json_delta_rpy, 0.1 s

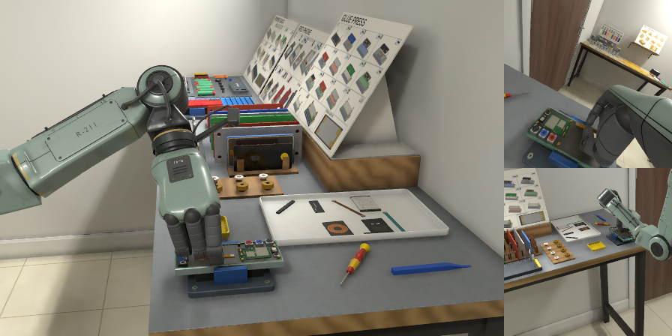R 493 -207 42, 16 -13 -98, -40 -91 5, 0, tips 22 45 129, 25 66 130, 8 52 78, -13 49 70. Base. Camera 200 -787 425, 49 80 -35, 85 -52 0

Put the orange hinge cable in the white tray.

{"arm": {"position": {"x": -0.4, "y": 0.2, "z": 2.9}, "rotation": {"roll": 0.3, "pitch": 1.1, "yaw": 0.1}, "middle": {"middle_x": 0.0, "middle_y": 0.1, "middle_z": 1.5}}}
